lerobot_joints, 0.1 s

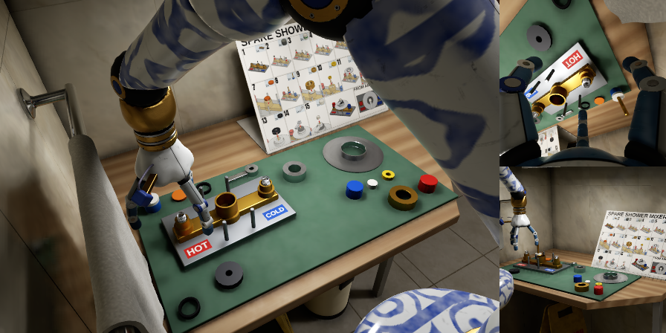R joints -35 39 -14 87 10 55 -5, 532 227 119, 1 0 -100, 92 39 1, 129, tips 0 -73 147, 63 36 147, -63 36 147. Torso joints 525. Camera 76 300 566, 69 -34 -64, -48 -87 -6
{"j1.pos": -34.9, "j2.pos": 38.9, "j3.pos": -13.5, "j4.pos": 87.0, "j5.pos": 10.3, "j6.pos": 55.0, "j7.pos": -4.5, "grip.pos": 91, "thumb_x.pos": 0.0, "thumb_y.pos": -72.7, "thumb_z.pos": 147.1, "index_x.pos": 62.6, "index_y.pos": 36.1, "index_z.pos": 147.3, "middle_x.pos": -62.5, "middle_y.pos": 36.1, "middle_z.pos": 147.2, "t1.pos": 525.4}

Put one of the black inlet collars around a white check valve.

{"j1.pos": -34.3, "j2.pos": 36.5, "j3.pos": -12.9, "j4.pos": 85.7, "j5.pos": 9.3, "j6.pos": 58.4, "j7.pos": -7.0, "grip.pos": 80, "thumb_x.pos": 0.0, "thumb_y.pos": -65.8, "thumb_z.pos": 146.5, "index_x.pos": 53.8, "index_y.pos": 31.2, "index_z.pos": 146.7, "middle_x.pos": -53.7, "middle_y.pos": 31.2, "middle_z.pos": 146.7, "t1.pos": 525.5}
